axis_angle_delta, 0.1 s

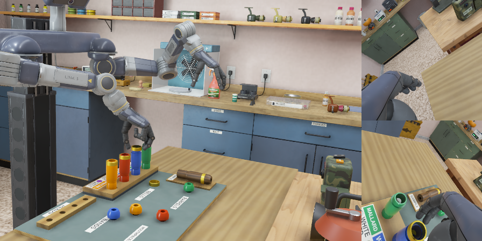R 479 -87 135, -2 2 -100, 77 64 0, 39, tips 15 19 124, 24 74 125, 6 73 125, -10 41 59, -22 41 54. L 560 275 315, -1 0 -100, -99 -17 1, 96, tips 15 12 123, 21 -106 124, 4 -106 125, -13 -107 122, -28 -104 102. Base. Camera 1200 -1142 511, -46 86 -22, 88 48 6

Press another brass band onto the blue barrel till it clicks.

right position: -0.1 0.0 1.3; rotation: 0.16 -0.99 0.00 2.4; gripper: 4.0; thumb: 0.0 0.0 0.0; index: 0.0 0.0 0.0; middle: 0.0 0.0 0.0; ring: 0.0 0.0 0.2; little: 0.1 -0.1 0.3
left position: 0.0 0.0 0.0
base: 0.0 0.0 0.0
